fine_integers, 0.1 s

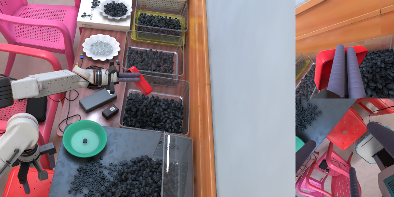R 592 9 173, 0 0 -100, 0 -100 0, 116. L 900 547 94, 98 20 -4, 20 -97 -11, 9. Camera 871 -554 1327, 5 63 -78, 99 6 12
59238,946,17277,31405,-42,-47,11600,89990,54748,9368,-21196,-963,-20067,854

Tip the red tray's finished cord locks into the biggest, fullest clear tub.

59238,950,17271,31417,-42,-27,11600,88597,54276,8656,-19893,723,-21382,694
